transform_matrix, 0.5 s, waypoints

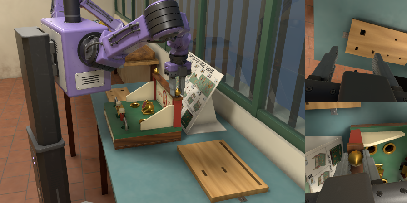R 367 -257 217, 0 0 -100, -99 12 0, 27. L 401 369 171, 0 0 -100, -20 -98 0, 69. Base. Camera -299 -1202 653, 47 80 -38, 86 -50 0
right matrix: -0.116 -0.993 -0.001 0.367 -0.993 0.116 0.005 -0.257 -0.005 0.001 -1.000 0.217; gripper: 0.027
left matrix: 0.980 -0.198 0.002 0.401 -0.198 -0.980 -0.001 0.369 0.002 0.001 -1.000 0.171; gripper: 0.069
base: 0.000 0.000 0.000

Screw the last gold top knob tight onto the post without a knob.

right matrix: 0.298 -0.954 -0.001 0.367 -0.954 -0.298 -0.001 -0.259 0.001 0.001 -1.000 0.219; gripper: 0.038
left matrix: 0.978 -0.207 0.003 0.401 -0.207 -0.978 -0.004 0.370 0.004 0.003 -1.000 0.171
